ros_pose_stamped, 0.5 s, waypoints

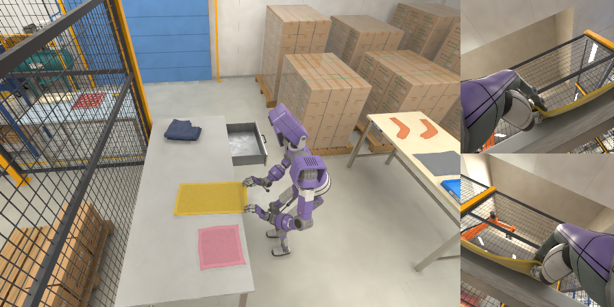R 363 -96 803, 95 25 -20, 20 5 98, 0, tips 15 41 123, 20 56 124, 5 50 125, -13 49 121. L 389 120 804, 95 -25 -20, -19 5 -98, 0, tips 14 -43 122, 26 -51 124, 3 -55 125, -13 -48 122. Base. Camera 620 1101 2262, -8 -73 -68, -99 11 1
right_pose: {position: {x: 0.3629, y: -0.0961, z: 0.8028}, orientation: {x: 0.474, y: 0.615, z: 0.501, w: 0.383}}
right_gripper: {position: 0.0000}
right_thumb: {thumb_x: 0.0151, thumb_y: 0.0406, thumb_z: 0.1230}
right_index: {index_x: 0.0200, index_y: 0.0562, index_z: 0.1244}
right_middle: {middle_x: 0.0048, middle_y: 0.0503, middle_z: 0.1249}
right_ring: {ring_x: -0.0127, ring_y: 0.0493, ring_z: 0.1212}
left_pose: {position: {x: 0.3890, y: 0.1199, z: 0.8036}, orientation: {x: -0.471, y: 0.615, z: -0.501, w: 0.385}}
left_gripper: {position: 0.0000}
left_thumb: {thumb_x: 0.0138, thumb_y: -0.0429, thumb_z: 0.1221}
left_index: {index_x: 0.0260, index_y: -0.0510, index_z: 0.1242}
left_middle: {middle_x: 0.0034, middle_y: -0.0545, middle_z: 0.1252}
left_ring: {ring_x: -0.0126, ring_y: -0.0483, ring_z: 0.1219}
base: {forward: 0.0000, left: 0.0000, turn_left: 0.000}

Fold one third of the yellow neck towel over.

right_pose: {position: {x: 0.3628, y: -0.0961, z: 0.8074}, orientation: {x: 0.479, y: 0.622, z: 0.492, w: 0.376}}
right_thumb: {thumb_x: 0.0190, thumb_y: 0.0686, thumb_z: 0.1090}
right_index: {index_x: 0.0199, index_y: 0.0411, index_z: 0.1182}
right_middle: {middle_x: 0.0051, middle_y: 0.0404, middle_z: 0.1199}
right_ring: {ring_x: -0.0127, ring_y: 0.0487, ring_z: 0.1211}
left_pose: {position: {x: 0.3899, y: 0.1199, z: 0.8080}, orientation: {x: -0.478, y: 0.624, z: -0.490, w: 0.376}}
left_thumb: {thumb_x: 0.0189, thumb_y: -0.0678, thumb_z: 0.1091}
left_index: {index_x: 0.0200, index_y: -0.0375, index_z: 0.1177}
left_middle: {middle_x: 0.0045, middle_y: -0.0437, middle_z: 0.1201}
left_ring: {ring_x: -0.0126, ring_y: -0.0481, ring_z: 0.1218}
